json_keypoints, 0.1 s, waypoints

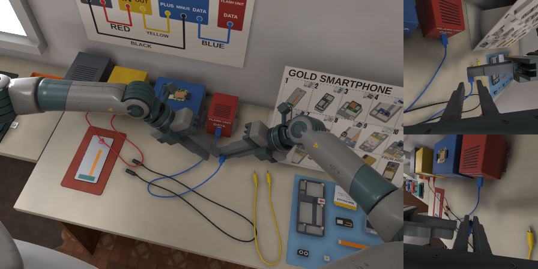R 566 -205 98, 0 71 -71, 0 -71 -71, 9. L 539 -168 126, 0 -71 -71, 1 -71 71, 30. Base. Camera 62 -233 985, 52 10 -85, 23 -97 2
{"right": {"points": [565.3, -289.9, 182.9, 565.6, -194.8, 108.3, 565.6, -215.2, 87.9]}, "left": {"points": [538.8, -83.3, 211.1, 539.1, -185.9, 144.0, 538.7, -150.6, 108.7]}, "base": [0.0, 0.0, 0.000]}

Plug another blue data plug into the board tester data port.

{"right": {"points": [565.0, -289.3, 183.5, 565.3, -197.6, 105.5, 565.4, -211.8, 91.4]}, "left": {"points": [535.9, -91.9, 203.7, 536.1, -194.4, 136.5, 535.7, -159.1, 101.2]}, "base": [0.3, -0.2, 0.000]}
